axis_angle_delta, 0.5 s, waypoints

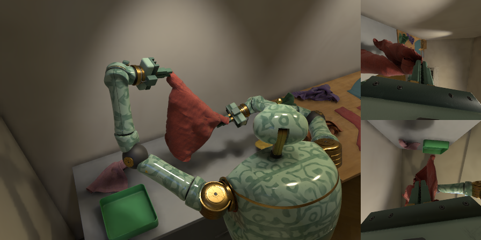R 491 4 279, 2 97 -25, -95 -5 -30, 3. L 488 229 625, 24 -92 -31, -23 -36 90, 4. Base. Camera -376 512 1152, 72 -26 -64, -39 -92 -6

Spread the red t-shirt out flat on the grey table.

right position: 1.9 -3.5 2.7; rotation: -0.22 -0.90 0.38 15.3; gripper: 0.5
left position: 1.6 2.8 -2.8; rotation: 0.28 -0.94 0.21 6.8; gripper: 0.1
base: 0.0 0.0 0.0
